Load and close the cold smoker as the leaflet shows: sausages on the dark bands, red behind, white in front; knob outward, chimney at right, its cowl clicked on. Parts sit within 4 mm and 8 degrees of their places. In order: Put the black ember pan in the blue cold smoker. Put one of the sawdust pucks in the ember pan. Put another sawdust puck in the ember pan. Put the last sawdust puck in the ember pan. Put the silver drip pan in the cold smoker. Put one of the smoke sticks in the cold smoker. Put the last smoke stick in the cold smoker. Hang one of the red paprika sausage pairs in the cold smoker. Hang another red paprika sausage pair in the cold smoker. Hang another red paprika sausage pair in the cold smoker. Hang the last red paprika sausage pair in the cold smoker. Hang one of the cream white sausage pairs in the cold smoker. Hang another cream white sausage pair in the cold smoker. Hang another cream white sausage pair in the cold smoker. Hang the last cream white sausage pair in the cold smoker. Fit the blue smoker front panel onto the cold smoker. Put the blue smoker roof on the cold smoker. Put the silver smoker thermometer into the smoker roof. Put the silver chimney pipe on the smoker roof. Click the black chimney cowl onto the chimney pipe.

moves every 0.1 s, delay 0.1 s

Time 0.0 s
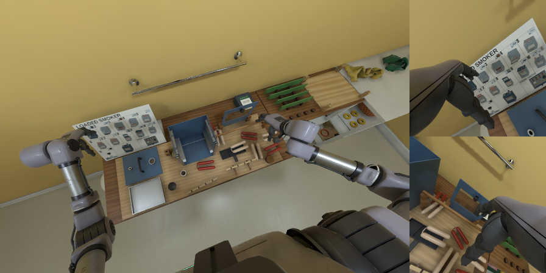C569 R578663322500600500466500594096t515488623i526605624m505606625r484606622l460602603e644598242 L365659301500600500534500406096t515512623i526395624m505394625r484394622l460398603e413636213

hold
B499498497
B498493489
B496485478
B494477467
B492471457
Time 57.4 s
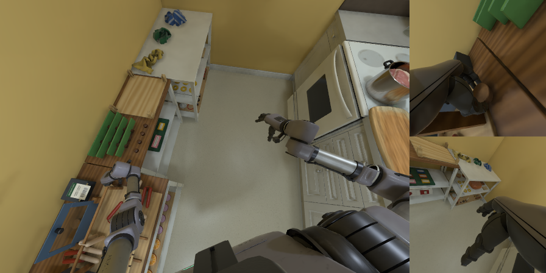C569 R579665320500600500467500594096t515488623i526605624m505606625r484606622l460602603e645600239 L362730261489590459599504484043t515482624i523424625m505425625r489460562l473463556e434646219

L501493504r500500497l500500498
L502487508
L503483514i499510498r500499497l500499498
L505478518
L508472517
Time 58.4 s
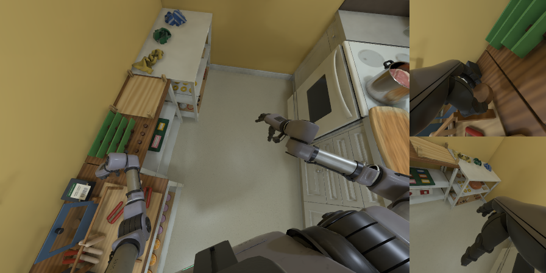C569 R579665319500600500467500594096t515488623i526605624m505606625r484606622l460602603e645600239 L372704269491594467599505487043t515483624i523424626m505426625r488458556l472461552e441651211

L523453494509496499500
L523451494509496498500
L524449494509496498500
L525448494509496499500
L525449493509496499500
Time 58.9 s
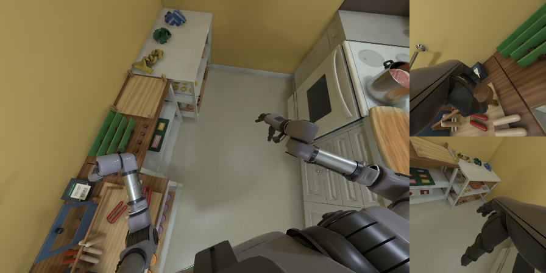C569 R579665320500600500467500594096t515488623i526605624m505606625r484606622l460602603e645600239 L383680266494598482600504493043t515483624i523424626m505426625r488457555l472460551e446654204

L525449494509496498500
L523453494508496498500
L520458496508496499500
L514470497505497499500
L509480498503498499500
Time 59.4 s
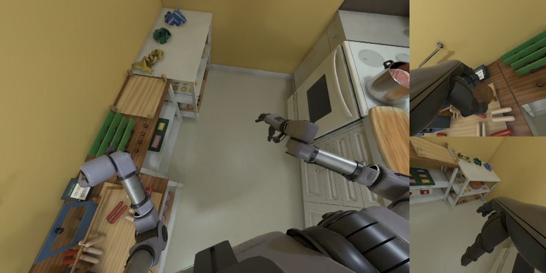C569 R580665320500600500467500594096t515488623i526605624m505606625r484606622l460602603e645600239 L396655264497600499600503501043t515483624i523424626m505426625r488457555l472460551e455654208

L505490499
hold
L500500500500500500500
hold
B500501501
B501504506
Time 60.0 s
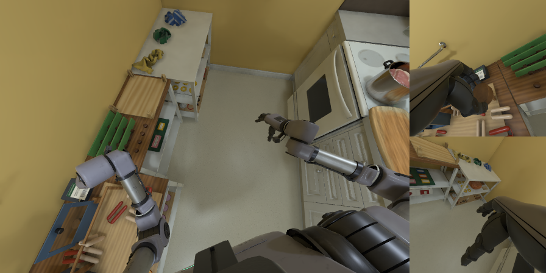C569 R579665320500600500467500594096t515488623i526605624m505606625r484606622l460602603e644600239 L397652263498600500600502502043t515483624i523424626m505426625r488457555l472460551e456654209

B504510516
B508517528
B512524539
B515530549
B516535558
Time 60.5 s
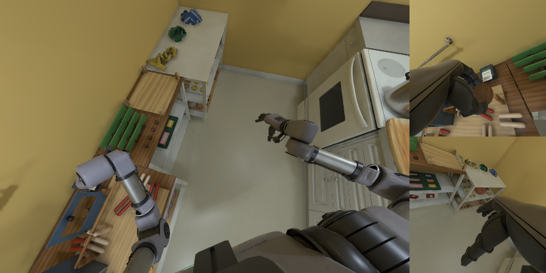C568 R571659324500600500464500593096t515488623i526605624m505606625r484606622l460602603e641594243 L390646262498600500600502505043t515483624i523424626m505426625r488457555l472460551e453647210

B518539565
B519543570
B520546575
B521548578
B522550581
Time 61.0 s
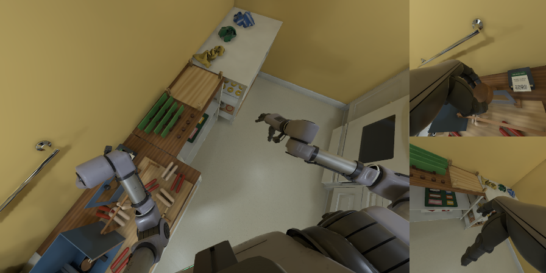C568 R569660327500600500463500593096t515488623i526605624m505606625r484606622l460602603e641595245 L389647263498600500600502506043t515483624i523424626m505426625r488457555l472460551e453648213

B521549578
B521548578
B520545575
B518541568
B517538562
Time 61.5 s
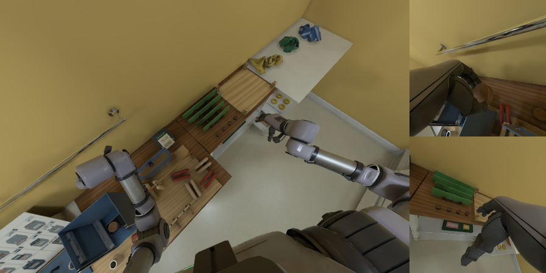C569 R563659326500600500462500592096t515488623i526605624m505606625r484606622l460602603e633594250 L384646260498600500600502508043t515483624i523424626m505426625r488457555l472460551e446648209

B516534556
B513527545
B510521535
B507515525
B504508514
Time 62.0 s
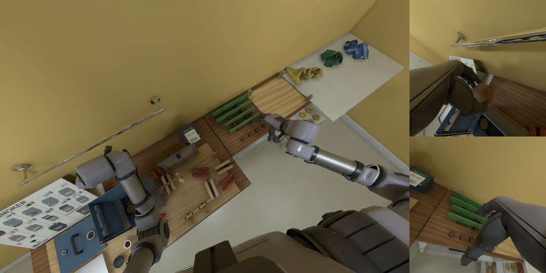C569 R572657325500600500465500594096t515488623i526605624m505606625r484606622l460602603e640592246 L391644265498600500600502504043t515483624i523424626m505426625r488457555l472460551e452646212

hold
hold
hold
hold
hold
L508504490497505499500
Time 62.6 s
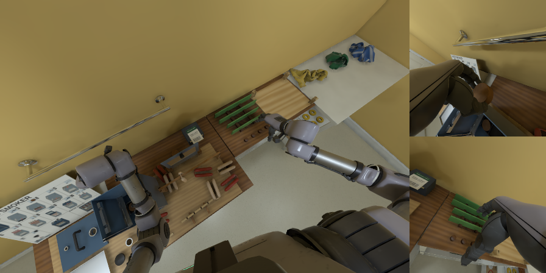C569 R577664322500600500467500594096t515488623i526605624m505606625r484606622l460602603e642599242 L395651265498600500600502503043t515483624i523424626m505426625r488457555l472460551e454653211

L516509478495511498500
L520518466493515498500
L519526460492517499500
L517533457492517500500
L515537456493518501500
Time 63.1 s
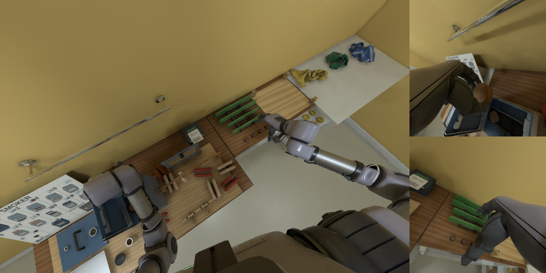C569 R578664321500600500466500594096t515488623i526605624m505606625r484606622l460602603e644599241 L405660247498599489598499479043t515483624i523424626m505426625r488457555l472460551e468655187

L513539458495517501500
L513540458496515501500
L515539458498514499500
L518538458500514498500
L521536459502515496500
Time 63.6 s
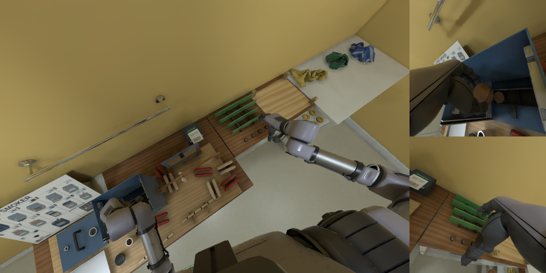C568 R575659320500600500467500594096t515488623i526605624m505606625r484606622l460602603e641593239 L409675224493598482587497451043t515483624i523424626m505426625r488457555l472460551e474639147

L523536461503517495500
L522534467505518495500
L520531474507518494500
L515528483508518495500
L509524492509517497500
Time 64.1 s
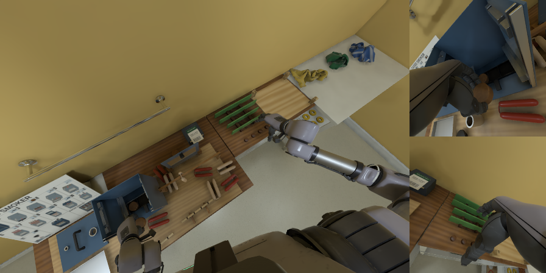C569 R578664321500600500466500594096t515488623i526605624m505606625r484606622l460602603e644599241 L424699207498600491567495426043t515483624i523424626m505426625r488457555l472460551e474624122

L504518500508513498500
L500512503506509499500
L498506503
hold
L500500501
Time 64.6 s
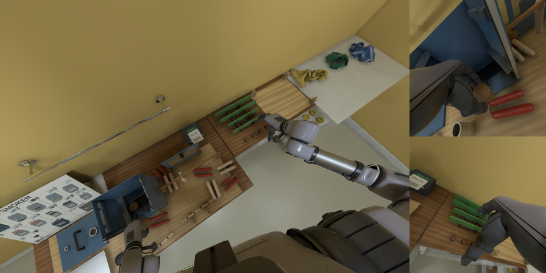C568 R575659320500600500467500594096t515488623i526605624m505606625r484606622l460602603e641594239 L422700207499600501553502415043t515483624i523424626m505426625r488457555l472460551e464617119

hold
hold
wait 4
L501500501
hold
hold
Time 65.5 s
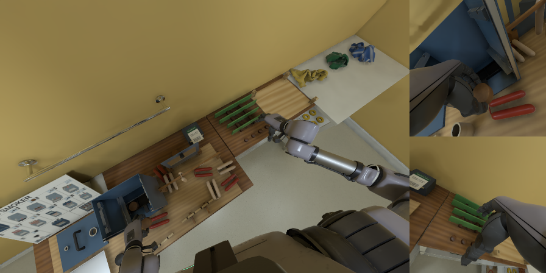C569 R575659320500600500467500594096t515488623i526605624m505606625r484606622l460602603e641594239 L422700207499600502553502415043t515483624i523424626m505426625r488457555l472460551e465617119

hold
L493507510
L487514520
L482518528499500501500
L481519530
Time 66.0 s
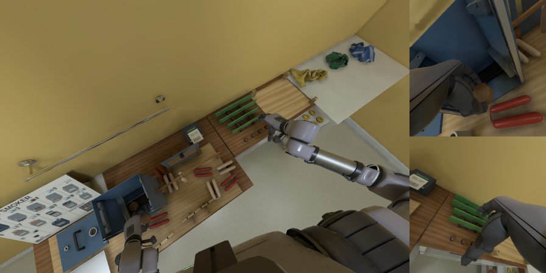C569 R578664321500600500466500594096t515488623i526605624m505606625r484606622l460602603e644599241 L421711214499600501553502416043t515483624i523424626m505426625r488457555l472460551e465630126

L481519530
L480518530
L483514526499500500500
L486510523
L490507517
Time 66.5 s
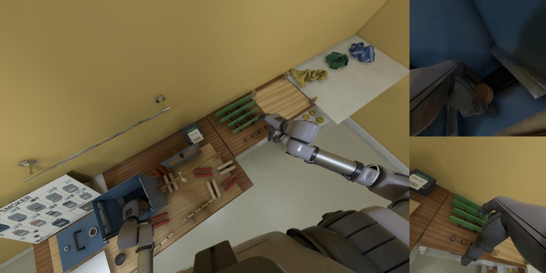C568 R575659320500600500467500594096t515488623i526605624m505606625r484606622l460602603e641594239 L408714229499600500553501415043t515483624i523424626m505426625r488457555l472460551e455637140

L492506512
L496507506
L499508502
L500506500
L500502500
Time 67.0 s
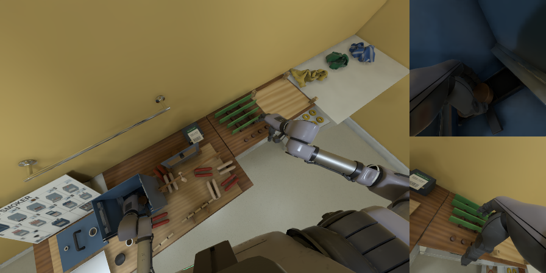C568 R575659320500600500467500594096t515488623i526605624m505606625r484606622l460602603e641594239 L406718232499600500553501415043t515483624i523424626m505426625r488457555l472460551e454639145

hold
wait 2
Lt501491499i500505499m500504499
Lt499500500i500501500m500501500
Lt500501500i500499500m500499500
hold
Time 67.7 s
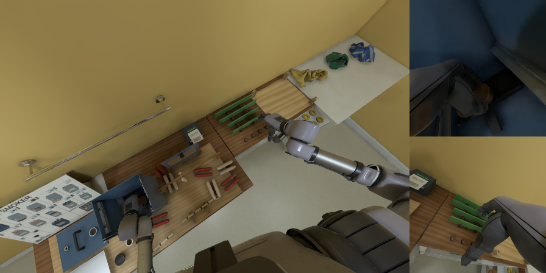C568 R575659320500600500467500594096t515488623i526605624m505606625r484606622l460602603e641594239 L406718232499600500553501415045t515485624i523424626m505426625r488457555l472460551e454639145

Lt501500500i500499500m500499500
Li500499500m500499500
Lt500504500i500495500m500495500r500500501
Lt500505500m500494500r500502505l500501504
Lt500503500m500495500r500503506
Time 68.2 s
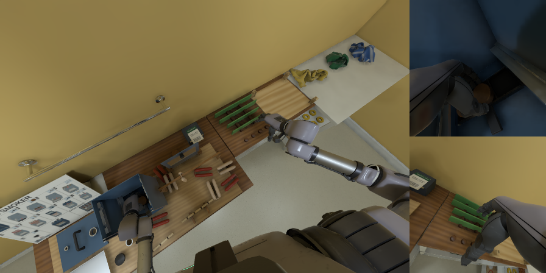C568 R575659320500600500467500594096t515488623i526605624m505606625r484606622l460602603e641594239 L406718232499600500553501415052t515487624i524419626m505421625r488457556l472460551e454639145

Lr500502507l500501505
L500494500r500501505l500501504
L500484500r500500504l500501504
L504477493
L511476482
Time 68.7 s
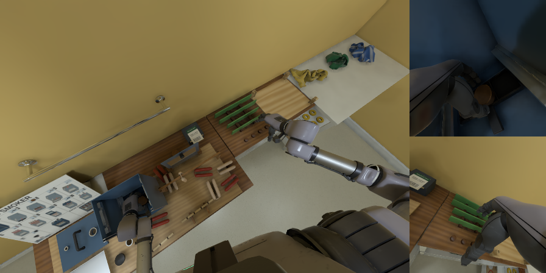C568 R575659320500600500467500594096t515488623i526605624m505606625r484606622l460602603e641594239 L406713232498600500553501415056t515489624i524418626m505418625r489460565l473462559e453637142

L518479470
L523482463
L525485460
L524487460
L520489468
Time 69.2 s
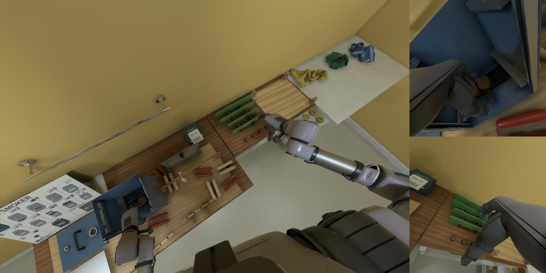C568 R575659319500600500467500594096t515488623i526605624m505606625r484606622l460602603e641593239 L417703215498600500553501415056t515489624i524418626m505418625r489460566l473462559e461623124

L515492476
L509496486
L504498493
hold
hold
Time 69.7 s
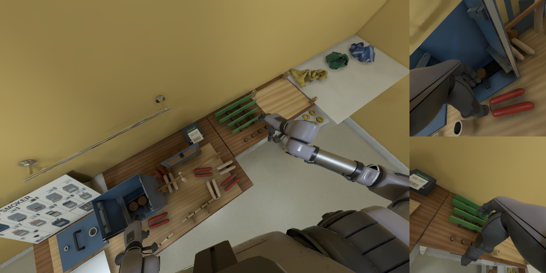C569 R578664321500600500466500594096t515488623i526605624m505606625r484606622l460602603e644599241 L426705206498600500554501416056t515489624i524418626m505418625r489460566l473462559e469621119

hold
Li500499500m500501500
Lt500505501i501493501m500510497
Lt500514501i502485501m500530480
Lt500519499i502482499m500534461
Lt500517498i501486498m500523458
Lm500508473
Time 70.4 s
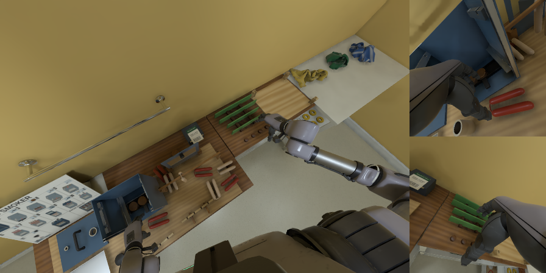C568 R575659320500600500467500594096t515488623i526605624m505606625r484606622l460602603e641594239 L423700206499600500553501415065t515506625i525400626m505453594r489460566l473462559e465616118

hold
Lm500501496
Lm500500498
L497497503500502503500t500497501i500504501
L492492508499505507500t500493502i499507501
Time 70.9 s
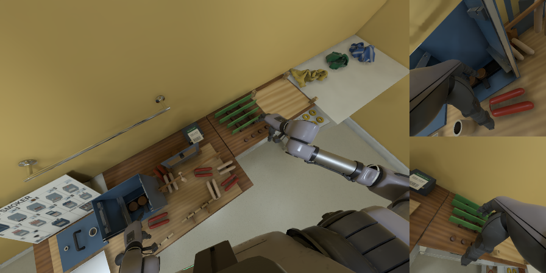C568 R575659320500600500467500594096t515488623i526605624m505606625r484606622l460602603e641594239 L422700206498600500553501415071t515512623i526397625m505456575r489460566l473462559e465616119

L485486514498507512500t500490501i499509500
L479480519497510517500t500489501i499505499
L476474522496511521500t500490500i500503498
L475471524496511523500t500497500i500500499
L476469524496510523500t500497500i500503500
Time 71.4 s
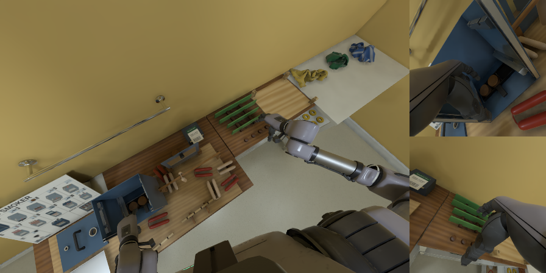C568 R575659320500600500467500594096t515488623i526605624m505606625r484606622l460602603e641594239 L411689215469595498536509407050t515497625i525409626m505456574r489460566l473462559e462621123

L476465524496509524500t500497500i500504500
L476462523496508524500t501483500i499517500m500500498r500500498l500500499
L477461522496506524500t500500499i500501500m500501500r500500501l500501500
L478461520496504523500t500496500i500504500m500501500r500500501
L481465518497502519500t500507500i501493500m500500501l500500501
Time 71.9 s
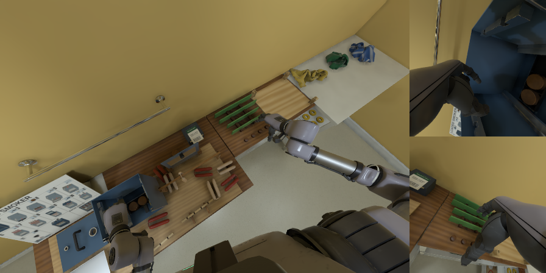C569 R578664321500600500466500594096t515488623i526605624m505606625r484606622l460602603e644599241 L400674227431573498518514403038t515490625i524417626m505457574r489460566l473463559e463634130

L477473518495500516500t500504500
L468484519491496514500
L463497517487494511500
L463508512484493506500
L466516506483492502500
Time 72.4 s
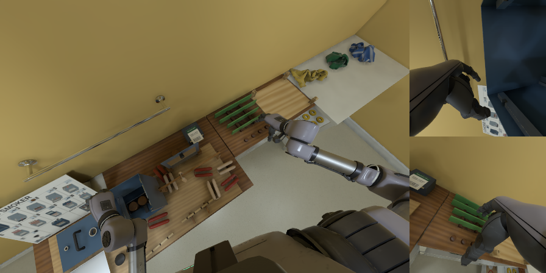C569 R578664321500600500466500594096t515488623i526605624m505606625r484606622l460602603e644599241 L384664236416552484519502402045t515494625i524413626m505457574r489460566l473462560e452645146

L471517504484492499500
L473516502484492497500
L474515502485492496500
L474514501485492495500
L477512500486492493500
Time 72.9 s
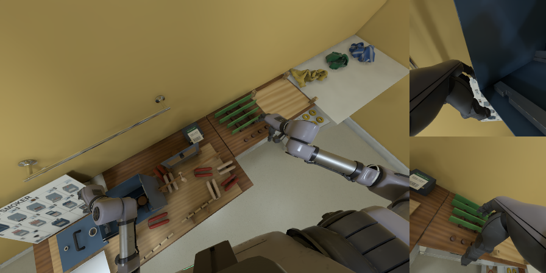C569 R578664321500600500466500594096t515488623i526605624m505606625r484606622l460602603e644599241 L370671236421546460532475408045t515495625i524413626m505457574r489460566l473462560e443649160

L479511499487492492500
L481510500487492491500
L486511504488493489500
L493512511490495486500
L501514521496496485500
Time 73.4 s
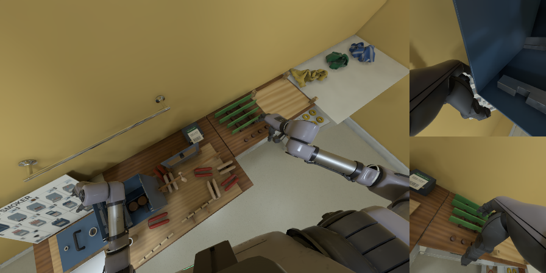C569 R578664321500600500466500594096t515488623i526605624m505606625r484606622l460602603e644599241 L359678236436545437537447424045t515495625i524413626m505457574r489460566l473462560e431650180

L509517533503497485500
L517519540509497486500
L524521542512496486500
L530522538513495486500
L536524537514493485500
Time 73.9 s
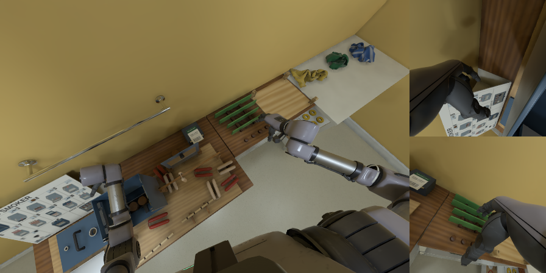C568 R575659319500600500467500594096t515488623i526605624m505606625r484606622l460602603e641594239 L365684255455566440526446420045t515495625i524413626m505457574r489460566l473462560e431646198

L540524536514492484500
L541522535512493484500
L541519533511494485500
L540516532510494485500
L537514528508496486500
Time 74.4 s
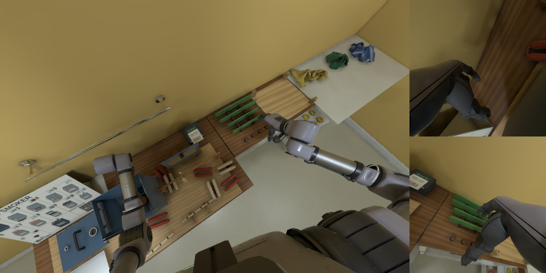C569 R575659320500600500467500594096t515488623i526605624m505606625r484606622l460602603e641594239 L385695273481586452524456413045t515495625i524413626m505457574r489460566l473462560e438646206

L534512525506499488500
L534511522506500488500
L533511520505502488500
L532510519505503488500
L533509519504503488500
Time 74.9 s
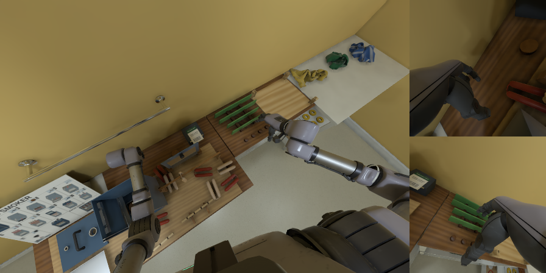C569 R578664321500600500466500594096t515488623i526605624m505606625r484606622l460602603e644599241 L410708287506592462515462409045t515495625i524413626m505457574r489460566l473462560e449650214

L536508519505503488500
L537507519505504488500
L539507519505505488500
L542507519507508487500
L537509514508512488500
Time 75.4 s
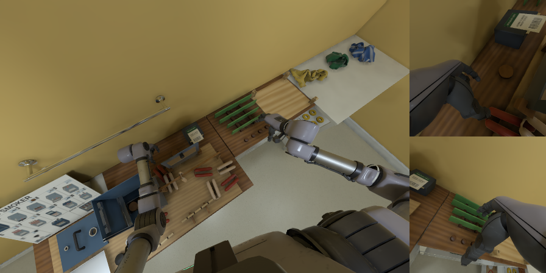C569 R578664321500600500466500594096t515488623i526605624m505606625r484606622l460602603e644599241 L428712297522592468502467406045t515495625i524413626m505457574r489460566l473462560e453649219

L528512507509515491500
L520511506511516493500
L517505509512514493500
L514497514512512493500
L510492515510508494500
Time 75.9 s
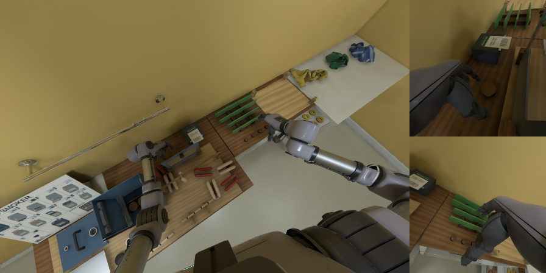C569 R578664321500600500466500594096t515488623i526605624m505606625r484606622l460602603e644599241 L443717303530593478473486405045t515495625i524413626m505457574r489460566l473462560e454648222

L506492512506505497500
hold
L501499501501500499500
hold
L499500500500500500500
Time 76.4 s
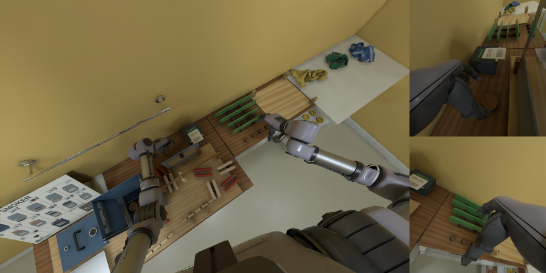C568 R575659319500600500467500594096t515488623i526605624m505606625r484606622l460602603e641594239 L444709308534593484464497407045t515495625i524413626m505457574r489460566l473462560e449641224

hold
hold
hold
L502512499
L504523498
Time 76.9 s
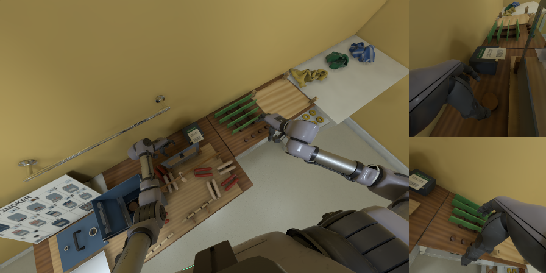C569 R578664321500600500466500594096t515488623i526605624m505606625r484606622l460602603e644599241 L447716308534593484464497407045t515495625i524413626m505457574r489460566l473462560e452646225

L505529497
L505529498t500499500
L504527498t500496500i500503500
L503520499
L502511499i500503500
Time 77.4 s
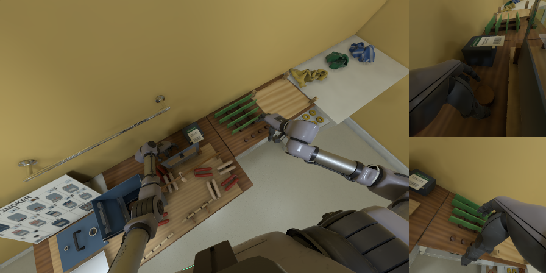C568 R575659320500600500467500594096t515488623i526605624m505606625r484606622l460602603e641594239 L446724307534593484464497407042t515492625i524414626m505457574r489460566l473462560e447639229

Lt500498500i500503500
Lt500498500i500503500
L500500500t500491499i499509499m500500499r500500499l500500499
Lt500501500i500500499m500499500r500500499l500500499
Lt499500500i500501500m500500501r500500501l500501500
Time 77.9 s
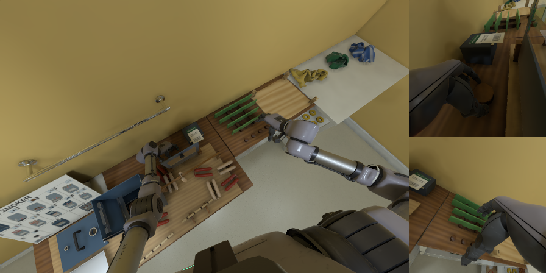C568 R575659320500600500467500594096t515488623i526605624m505606625r484606622l460602603e641594239 L447725306534593484464497407034t515487624i523420625m505456574r489460566l473462559e447638231

Lt500498500i500503500r500500501l500500501
Lt500496500m500501500
Lt500496500i499505500m500500499
Li500502500
Lt500494499i499506499m500500498r500500498l500500498
Lt501489498i499510498m500500497r500500497
Lt501489499i499511498m500500497r500500497l500500497
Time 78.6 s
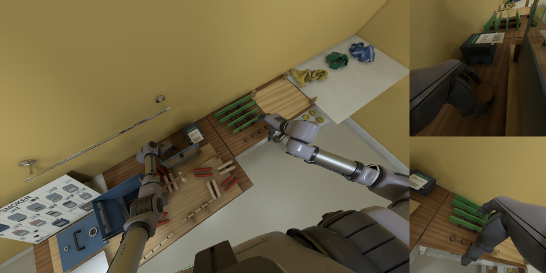C568 R575659320500600500467500594096t515488623i526605624m505606625r484606622l460602603e641594239 L447725306534593484464497407029t515484624i523425625m505457573r489460565l473462559e447638231

Lt501488499i499512498m500500497r500500497
Lm500500497r500500497l500500498
L500495500m500500497r500500497l500500498
L500488500t502488498m500500497r500500497l500500498
L500479500
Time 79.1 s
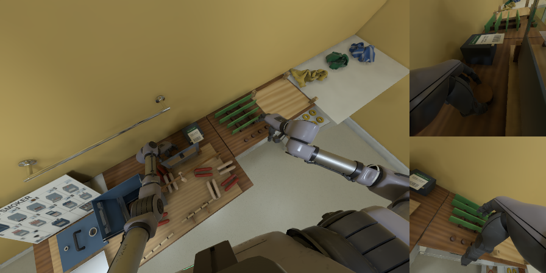C568 R575659320500600500467500594096t515488623i526605624m505606625r484606622l460602603e641594239 L447723306534593484464497407028t514484624i523425625m505456568r489460560l473462555e448639229

L500471500m500500497r500499497l500499498
L500472500
L500478500
L500486500m500499498r500499499l500499498
hold
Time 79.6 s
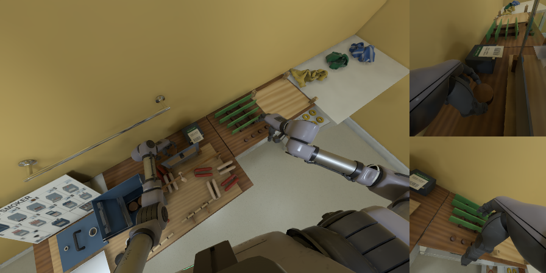C569 R578664321500600500466500594096t515488623i526605624m505606625r484606622l460602603e644599241 L449716307533593484465497407028t514484624i523425625m505456565r488459557l473461553e454647223

hold
L500500501r500499499l500499499
hold
L499492500500499500500
L499479499500498500500
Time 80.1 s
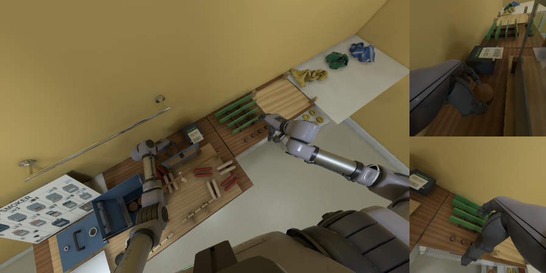C568 R575659320500600500467500594096t515488623i526605624m505606625r484606622l460602603e641594239 L446709307534593484464497407028t514484624i523425625m505455563r488457556l472460551e451642222

L497466496500496500500
L495455492500495499500
L491450487500494499500
L487449483499494500500
L484450478499494500500
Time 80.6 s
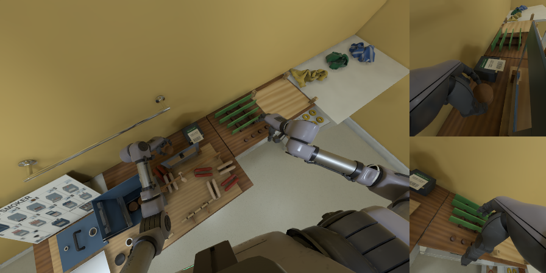C568 R575659320500600500467500594096t515488623i526605624m505606625r484606622l460602603e641593239 L443688303535593488473498404028t514484624i523425625m505455563r488457556l472460551e453645215

L481453475499494499500t503488499
L478455471500494499500
L476457469500494499500
L475459468499494499500
L474460467499494499500
